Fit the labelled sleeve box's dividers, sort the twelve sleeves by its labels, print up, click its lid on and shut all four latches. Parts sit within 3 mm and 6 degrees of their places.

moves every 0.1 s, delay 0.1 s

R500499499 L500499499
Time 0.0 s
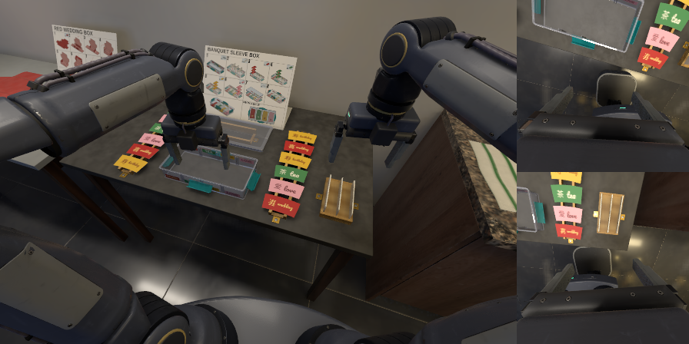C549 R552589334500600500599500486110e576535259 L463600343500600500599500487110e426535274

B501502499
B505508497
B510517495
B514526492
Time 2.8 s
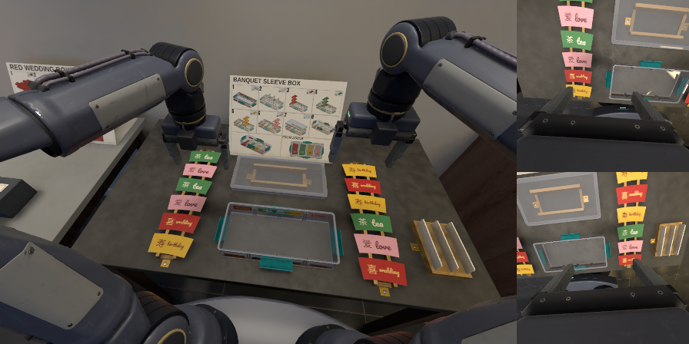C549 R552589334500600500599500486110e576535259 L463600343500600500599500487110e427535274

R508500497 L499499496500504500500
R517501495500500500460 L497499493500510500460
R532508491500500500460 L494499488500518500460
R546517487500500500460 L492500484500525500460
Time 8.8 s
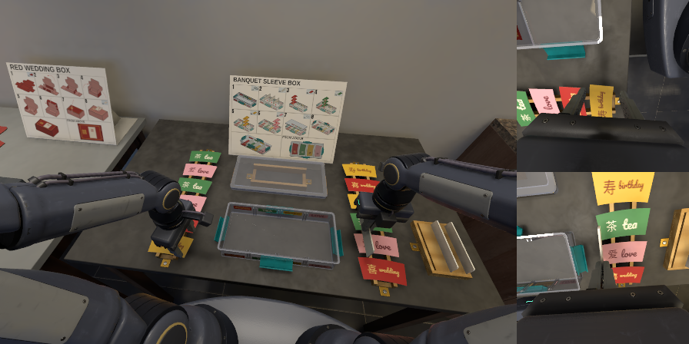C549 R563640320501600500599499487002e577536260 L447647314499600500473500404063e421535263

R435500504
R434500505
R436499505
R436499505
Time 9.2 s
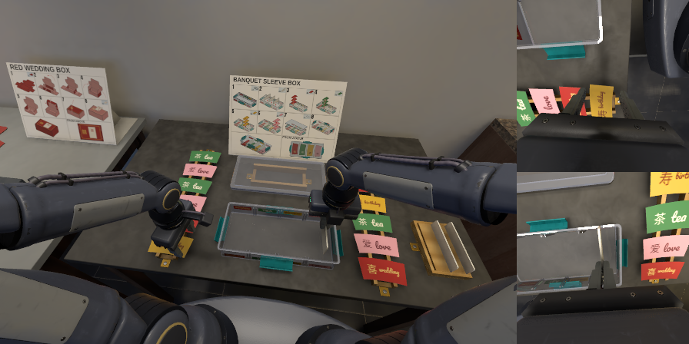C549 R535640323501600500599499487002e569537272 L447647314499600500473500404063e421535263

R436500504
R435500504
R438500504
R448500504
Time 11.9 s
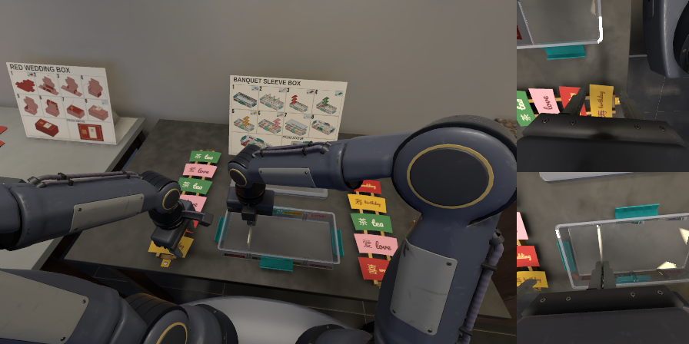C549 R493644326500600500599500488002e546542289 L447647314500600500473500404063e421535262

R500524499
R501521499
R501516499
R501510499500500500518
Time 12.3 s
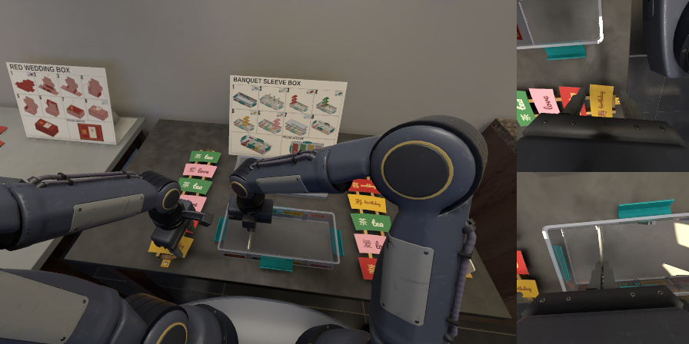C549 R492654326500600500599500488002e542545293 L448647313500600500473500404063e421535262

R501504499
hold
hold
hold
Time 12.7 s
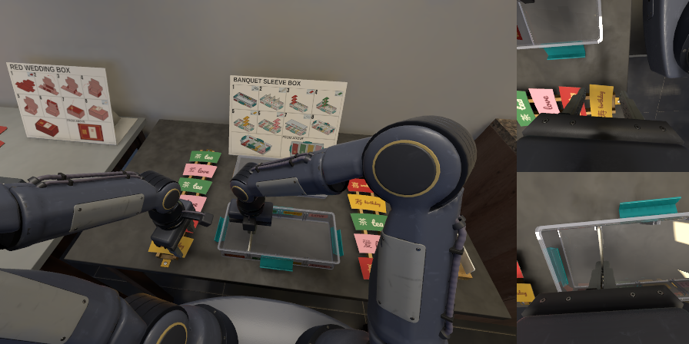C549 R493656326500600500599500488013e542546294 L448647314500600500473500404063e421535263

hold
R500498499
R500491499
R502482499
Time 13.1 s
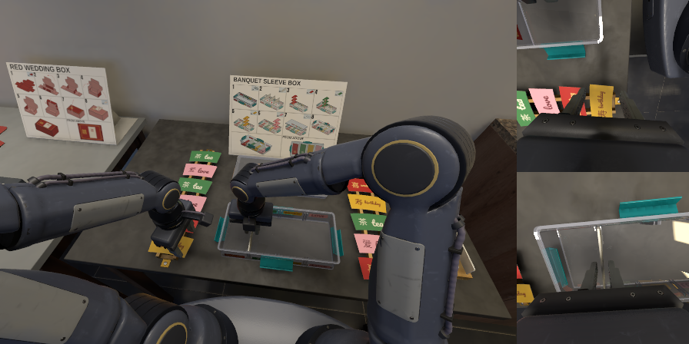C549 R493655326500600500599500488020e542545293 L447647313500600500473500404063e421535262

R510474499
R521473498e525490486
R537482497
R551493496
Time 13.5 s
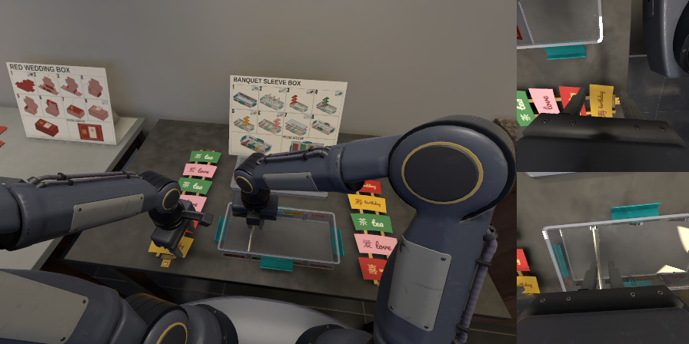C549 R499645326500600500599500488020e552541287 L448647313500600500473500404063e421535262

R559499495
R564500495
R565500495
R564499495
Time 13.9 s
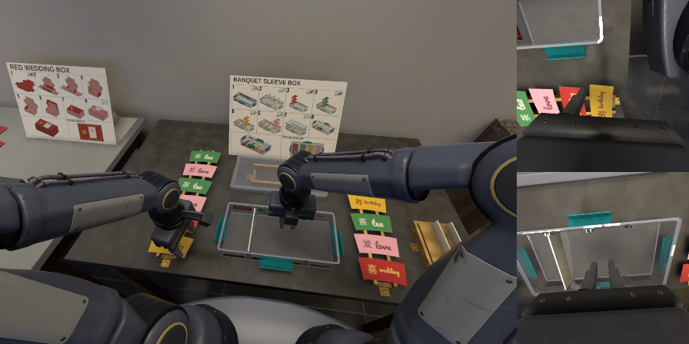C549 R525645324499600500599501488020e568538276 L447647313500600500473500404063e421535262

R564499495
R564500496
R564500496
R565500495
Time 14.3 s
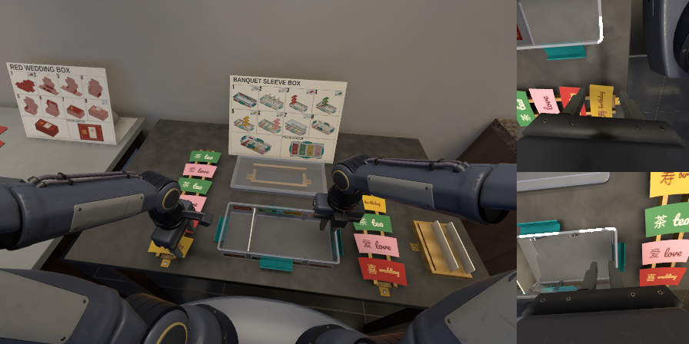C549 R552645322499600500599501488020e577537265 L447647314500600500473500404063e421535263

R565499495
R564499496
R564499496
R565500495
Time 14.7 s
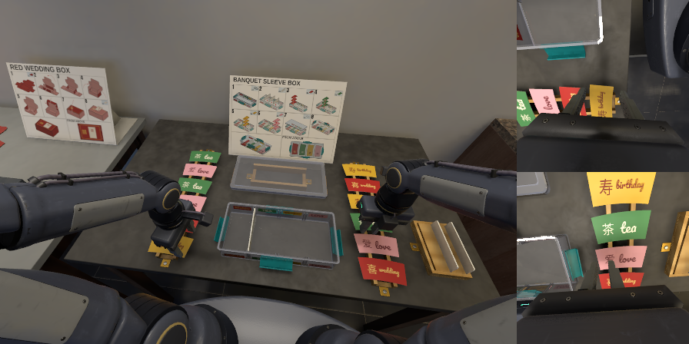C549 R580645321499600500599501488020e582537259 L447647314500600500473500404063e421535263

R565500495
R564500496
R564499496
R561499495
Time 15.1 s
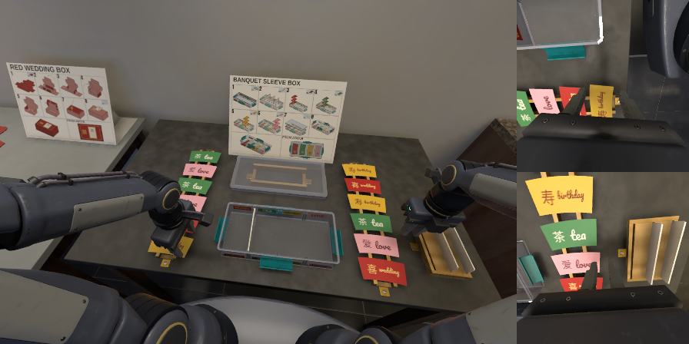C549 R608645319499600500599501488020e586540261 L447647314500600500473500404063e421535263

R550499496
R537500497
R522500498
R509499499
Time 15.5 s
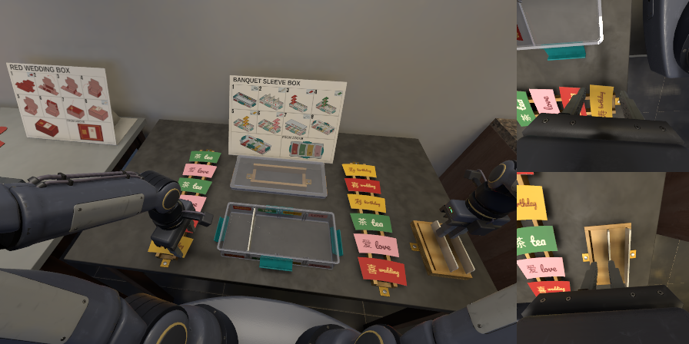C549 R628645317499600499599501488020e591543264 L447647314500600500473500404063e421535263

hold
hold
hold
hold
hold
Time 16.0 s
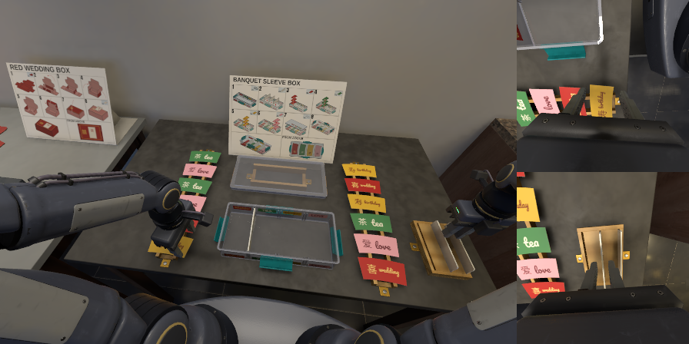C549 R629645317500600499599500488020e591543264 L447647314499600500473500404063e421535263

R498499499
hold
hold
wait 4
R499504496501501500500
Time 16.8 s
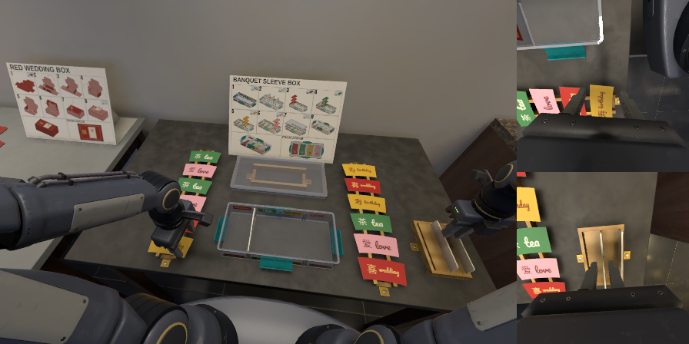C549 R629645317500600500599500488020e591543264 L447647314499600500473500404063e421535263

R499509493
R499515492
R499521493500501500500
R500519495
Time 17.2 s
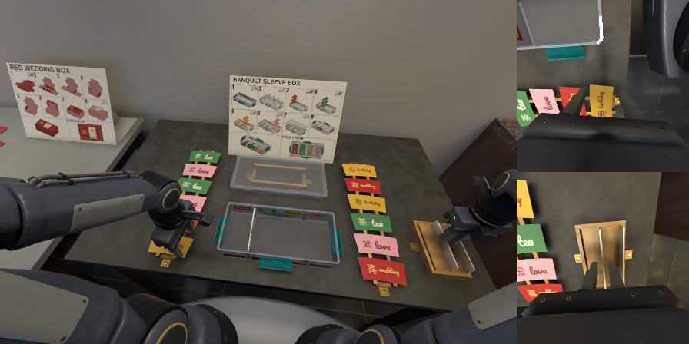C549 R629651315500600500599500487020e592544265 L447647314500600500473500404063e421535263

R500512497500500500480
R499505499
hold
hold
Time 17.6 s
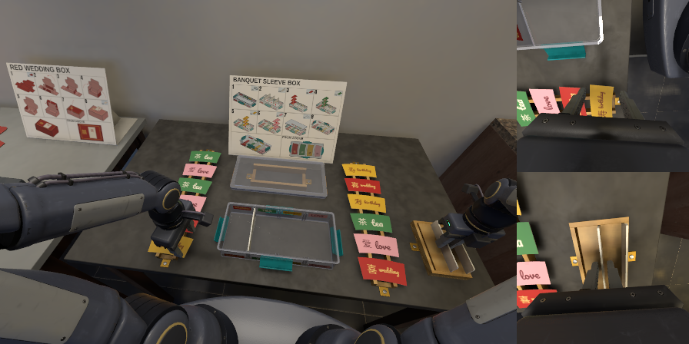C549 R629655314500600500599500487003e593545267 L447647314499600500473500404063e421535263

hold
hold
R500498499
R499491499
R496481499
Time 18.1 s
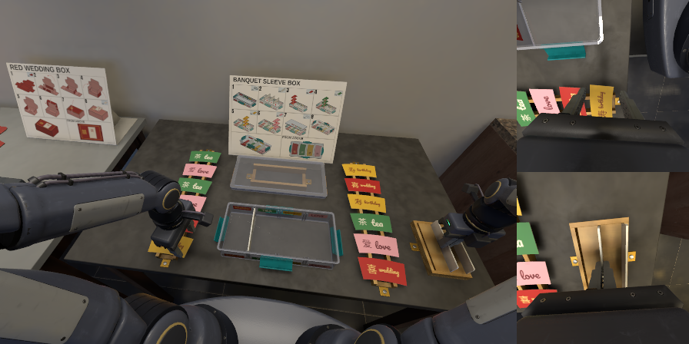C549 R629653314500600500599500487002e592545266 L447647314499600500473500404063e421535262

R486470500
R472464502
R457473503
R444485504
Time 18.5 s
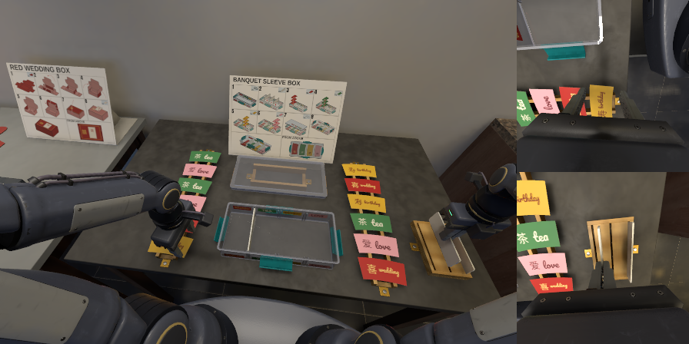C549 R617641315500600500599500487002e586539258 L447647314499600500473500404063e421535263

R439494504
R436498504
R435499504
R434499504
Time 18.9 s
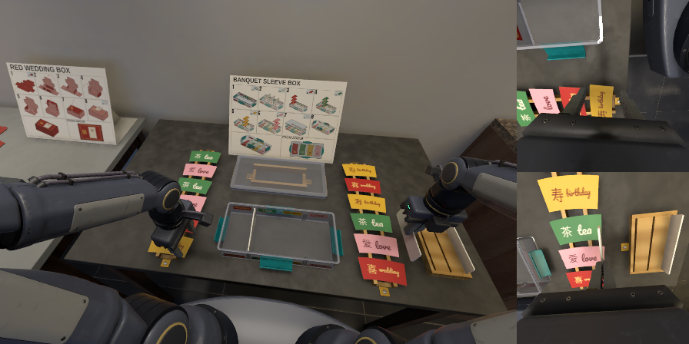C549 R590640318500600500599500487002e581537254 L447647314499600500473500404063e421535263

R436499505
R437500505
R436500505
R434500504
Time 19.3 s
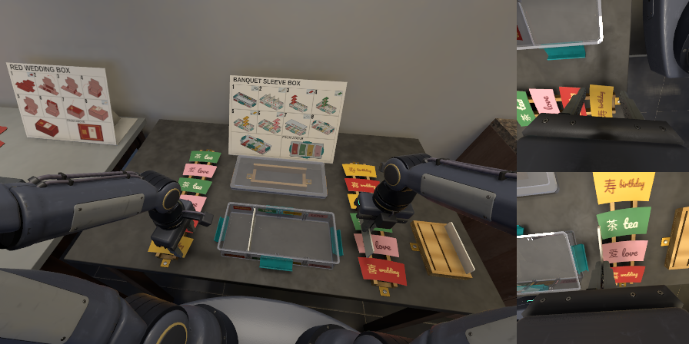C549 R563640320500600500599500487002e579536258 L447647314499600500473500404063e421535263

R435499504
R436499505
R435499505
R436499505
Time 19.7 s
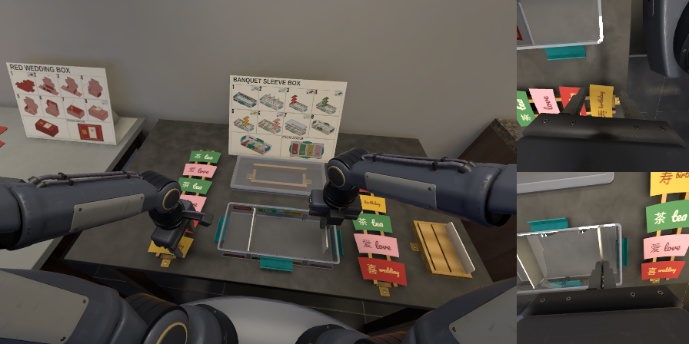C549 R535640322500600500599500487002e572537270 L447647314499600500473500404063e421535263

R441500504
R451500503e479505525
R467499502
R481499501
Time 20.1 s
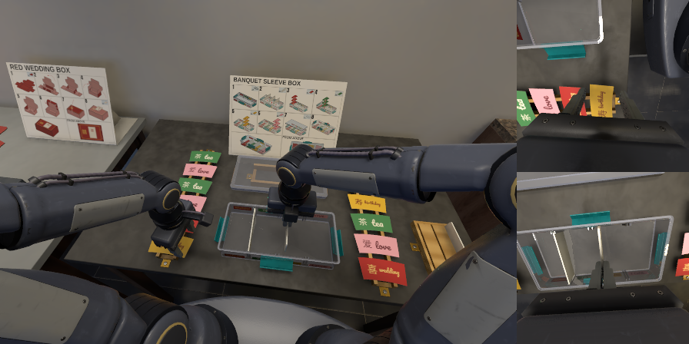C549 R514640324500600500599500487002e563539280 L448647314500600500473500404063e421535263

R492499500
hold
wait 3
R502500499
hold
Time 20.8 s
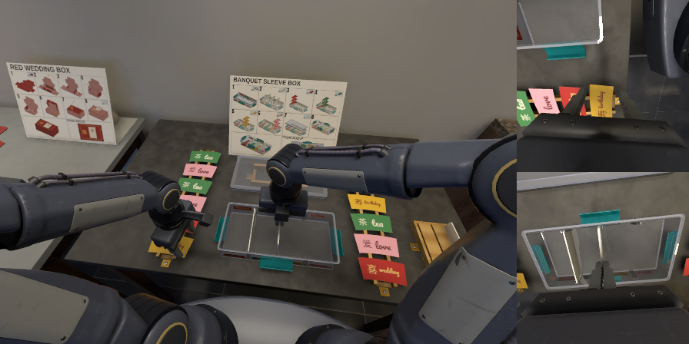C549 R512640324500600500599500487002e562539281 L447647313500600500473500404063e421535263

hold
hold
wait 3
R501500498
R501501497
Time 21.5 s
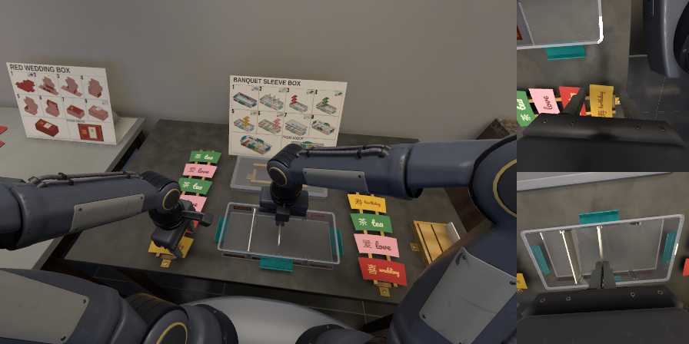C549 R512640324500600500599500487002e562539281 L447647313500600500473500404063e421535263

R500505498500499500500
R500511498
R500519498
R501523499
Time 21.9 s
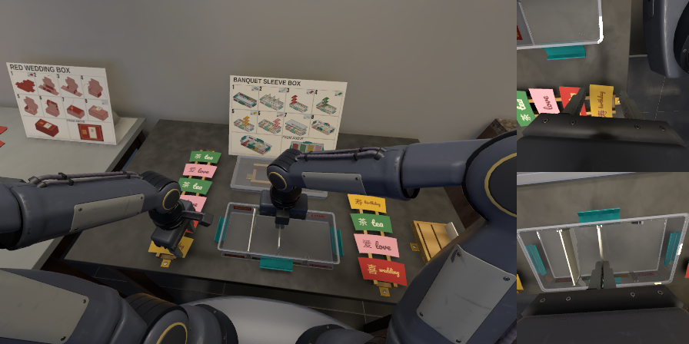C549 R512645324500600500599500488002e560540283 L447647314500600500473500404063e421535263

R501524499
R500522499
R500516499
R501510499500500500518
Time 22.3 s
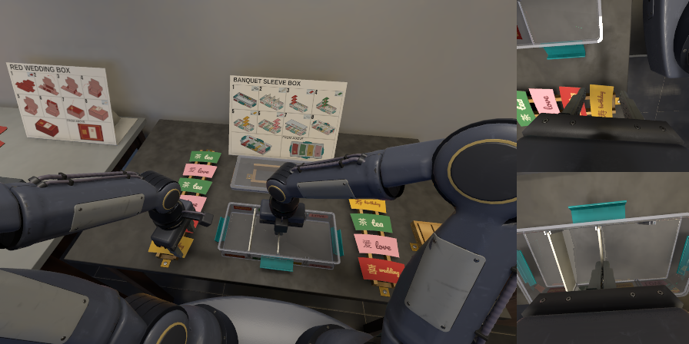C549 R512654324500600500599500488002e557542288 L447647313500600500473500404063e421535262

R501504499
hold
R500500499
hold
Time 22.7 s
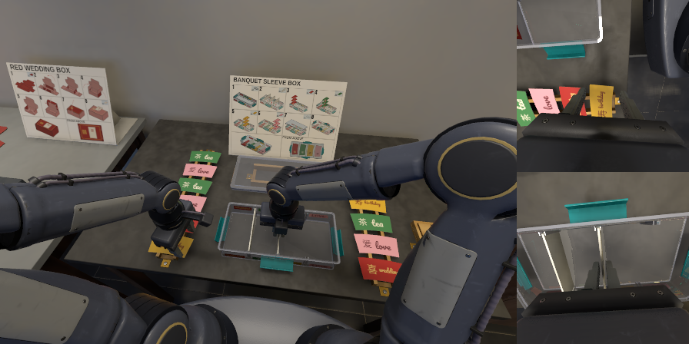C549 R512656324500600500599500488020e557543289 L447647313500600500473500404063e421535263

hold
R500498499
R500491499
R502482499
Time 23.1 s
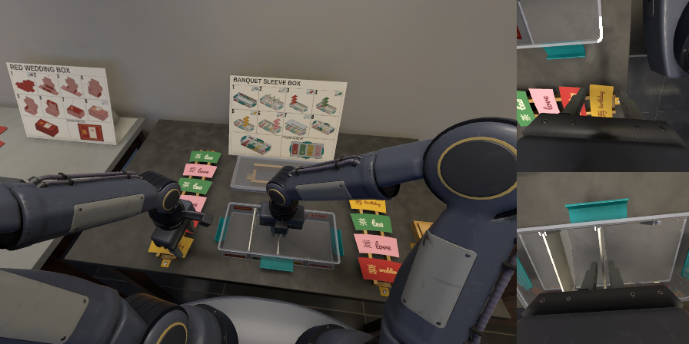C549 R512654324500600500599500488020e557542288 L447647313500600500473500404063e421535262

R510476498
R521474498
R537483497
R551493496
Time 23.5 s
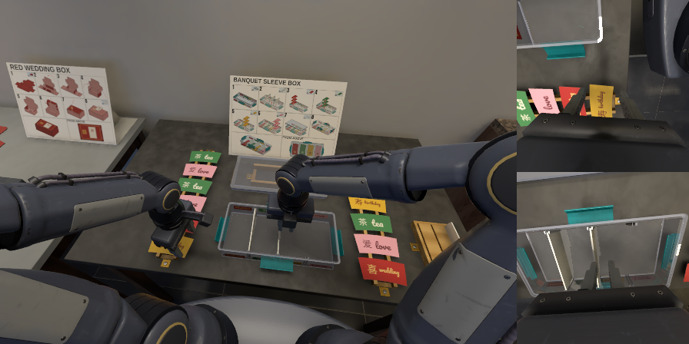C549 R521645323500600500599500488020e565539279 L447647313500600500473500404063e421535263

R561498495
R562499495
R565499495
R565500495
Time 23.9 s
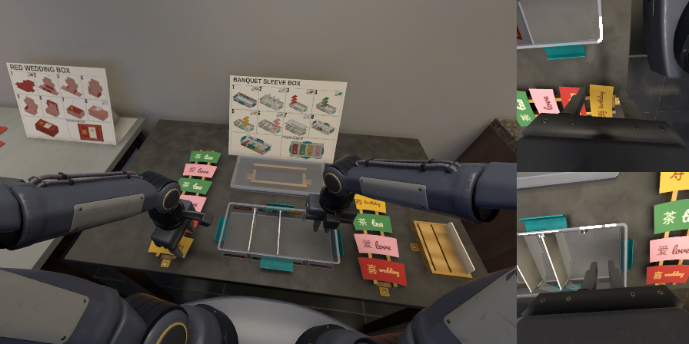C549 R548644321499600500599501488020e576537267 L447647314500600500473500404063e421535263

R564500495
R564499495
R565499496
R564500496
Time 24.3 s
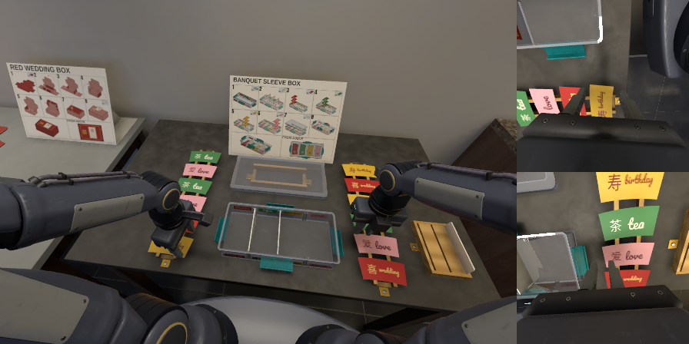C549 R576645320499600500599501488020e581537259 L447647314500600500473500404063e421535263

R564500496
R563499496
R565499495
R564500495
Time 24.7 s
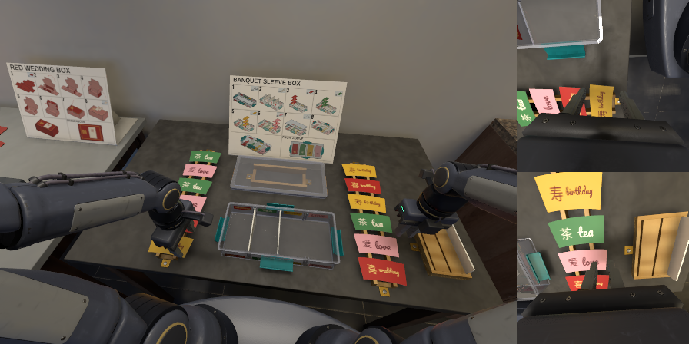C549 R604645318499600500599501488020e585539258 L447647314500600500473500404063e421535263

R564500496501501499500
R563499496
R557499496
R547499496
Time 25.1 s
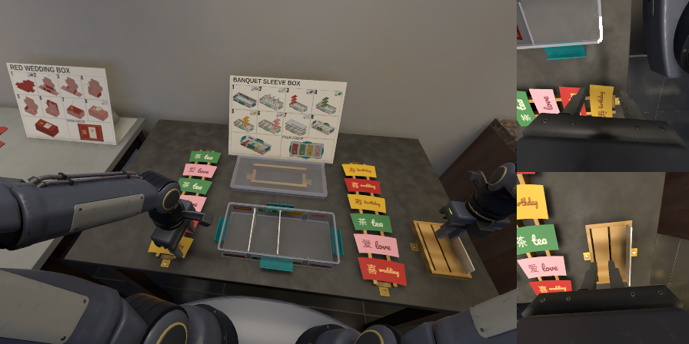C549 R630645316499600500599501487020e591543263 L447647314500600500473500404063e421535263

R530499497
R515499498
R506499499
hold
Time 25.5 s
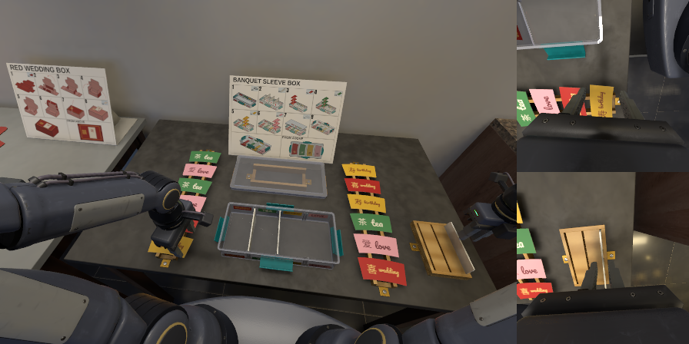C549 R639645315500600500599500487020e594546265 L447647314500600500473500404063e421535263

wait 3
R499499499
R498499499
hold
hold
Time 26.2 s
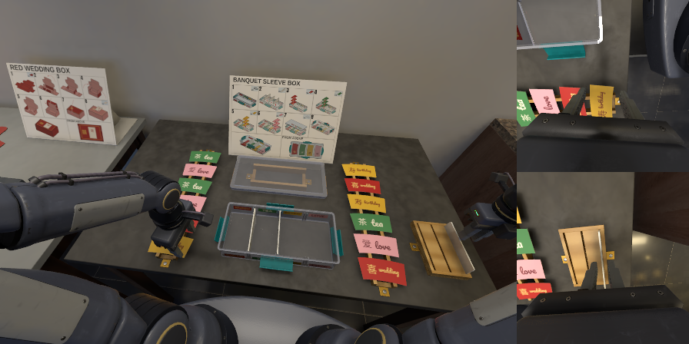C549 R639645315500600500599500487020e594546265 L447647314499600500473500404063e421535263

R499499499
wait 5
R499503497
R498509495
R498517494499499500500
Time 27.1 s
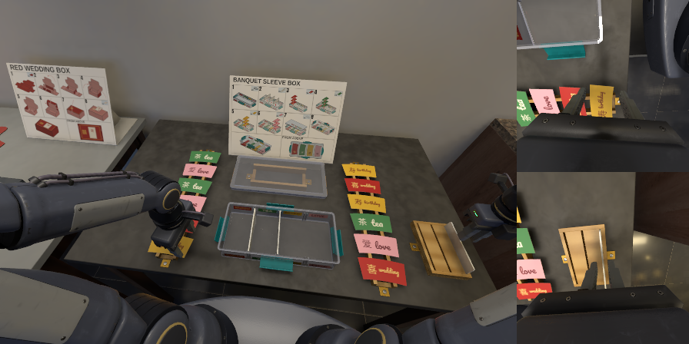C549 R639647314500600500599500487020e595546265 L447647314499600500473500404063e421535263

R499521494
R500518496
R499512498500500500480
R499505499
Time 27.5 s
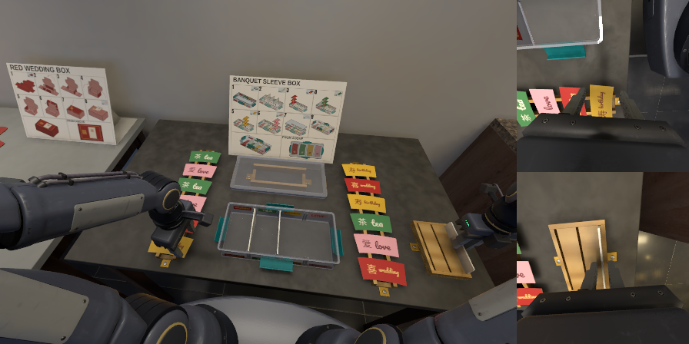C549 R638654313500600499599500488020e597548267 L447647314499600500473500404063e421535263

hold
hold
hold
hold
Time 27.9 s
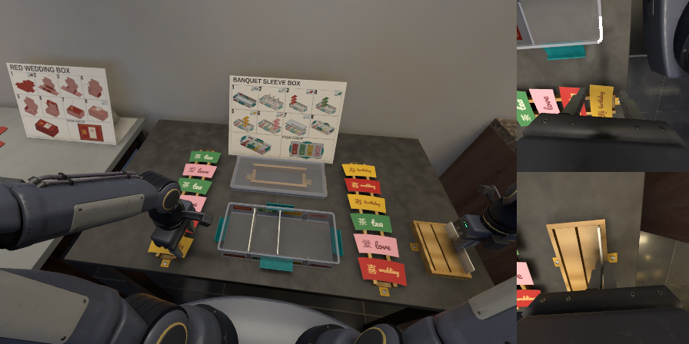C549 R638655313500600499599500488002e597548268 L447647314499600500473500404063e421535263

R499498500
R499491499
R496481499
R486470500
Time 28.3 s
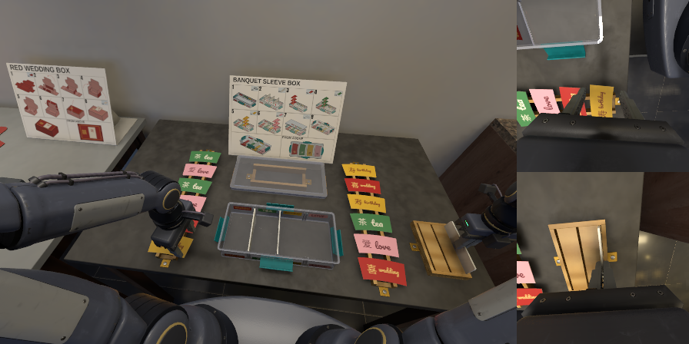C549 R638651313500600499599500488002e595547266 L447647314499600500473500404063e421535263

R472464502
R457472502
R445486503
R439495504
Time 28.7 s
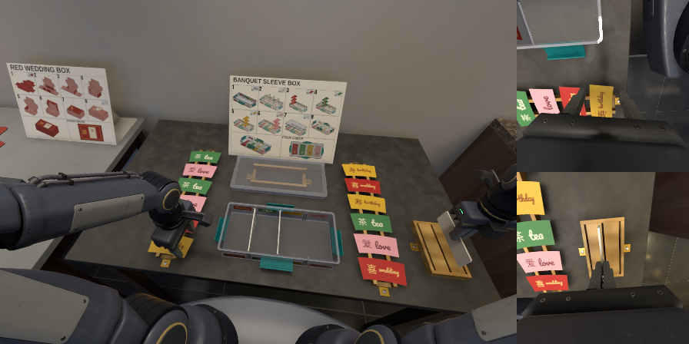C549 R621640314500600500599500488002e587540258 L447647314499600500473500404063e421535263

R435498504
R434499503
R434499503
R435499504
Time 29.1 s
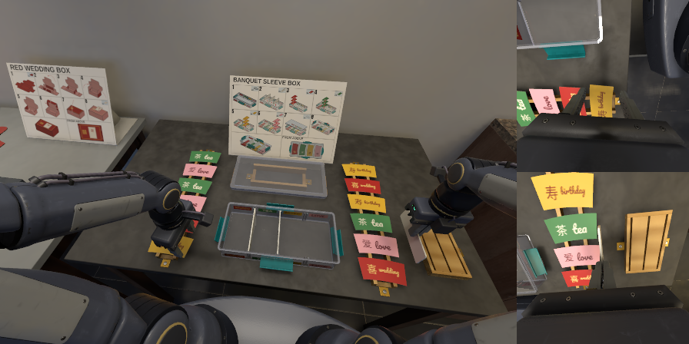C549 R593640316501600499599499488002e582537253 L447647314499600500473500404063e421535263

R436499504
R435500504
R435500504
R435499504
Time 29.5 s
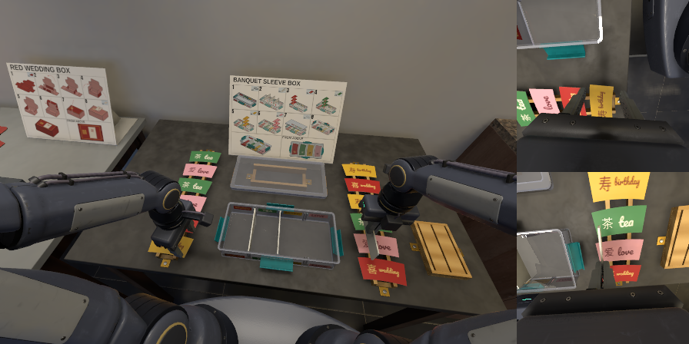C549 R565640319501600500599499488002e579536257 L447647314499600500473500404063e421535263

R436499503
R438500503e491503526
R444500503
R458500503
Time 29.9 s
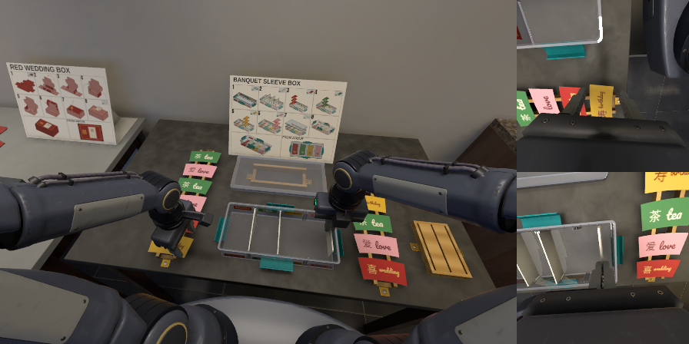C549 R540640320501600499599499488002e575537267 L447647314499600500473500404063e421535262

R470499502
R486499501
hold
R500500499
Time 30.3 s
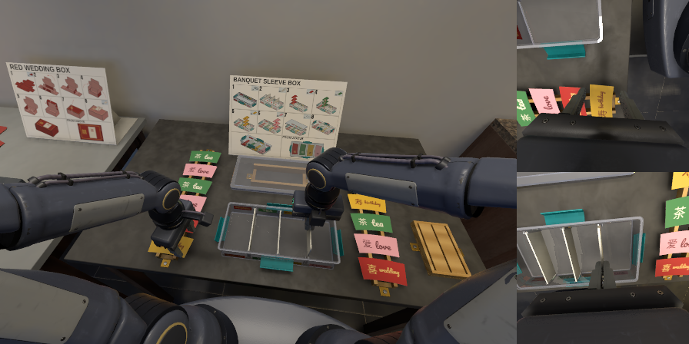C549 R532640321500600499599500488002e573537271 L447647314500600500473500404063e421535262

hold
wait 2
R501499499
R502500499
hold
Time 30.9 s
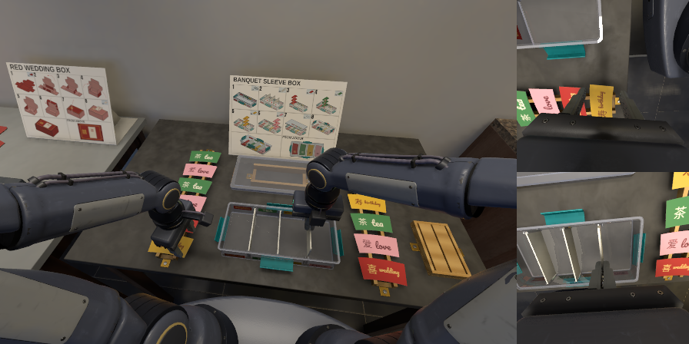C549 R532640321500600499599500488002e573537271 L447647314500600500473500404063e421535263

hold
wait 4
L500501499
R500501499501500500500 L501504499501500499500
R500506499 L501510500
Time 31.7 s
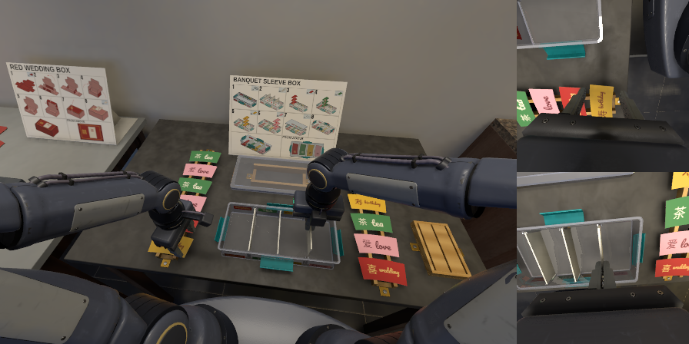C549 R532640321500600500599500488002e573537271 L448648314500600500473500404063e421535263

R500512499 L500515499
R500519500 L500520499
R501524500 L500521499
R501524499 L500517499
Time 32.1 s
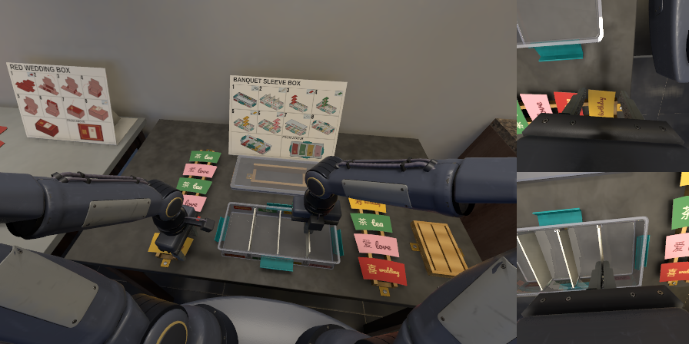C549 R532648321500600500599500488002e571539276 L448656314500600500473500404063e424535272

R500521499 L500513499
R500515499 L501507499
R500509499500500500518 L500501499500501500492
L500499499
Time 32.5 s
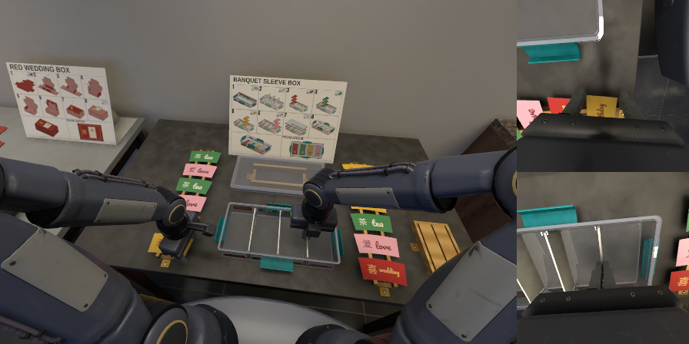C549 R532655321500600500599500488002e570541281 L448659314500600500473500404063e425536276

R500501499
hold
hold
hold
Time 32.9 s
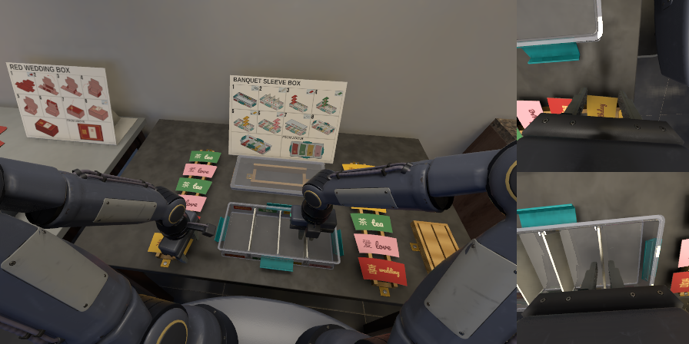C549 R532656321500600500599500488020e570541282 L448659314500600500472500404058e425536276

R500497499 L500499499500500500495
R500491499
R502482499501501500500
R507474496500505500500
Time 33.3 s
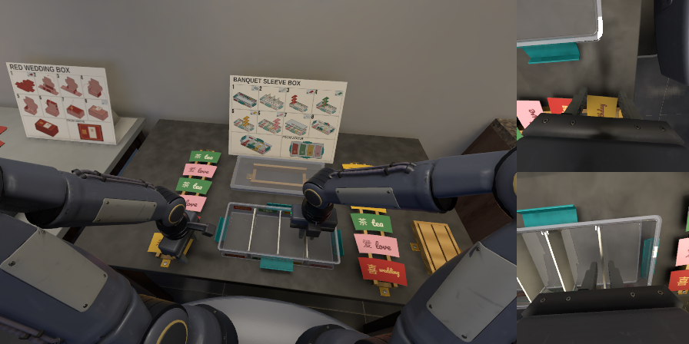C549 R532652321500600500599500487020e571540278 L448659314501600500472500404058e425536276

R514472493500511500500 L501498499
R526480489500520500500 L502491500501499500500
R536492485500527500540 L504481500501497500500
R543498482500532500540 L514467502502492498500
